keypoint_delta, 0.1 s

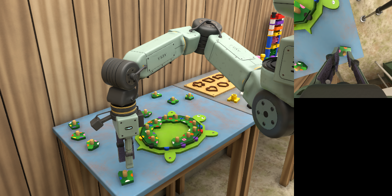R -66 434 560, 0 100 0, 31 0 -95, 23. Base. Camera 497, -1 41 91, 100 3 0

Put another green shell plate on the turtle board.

R492506492498500500498500500 B500500500
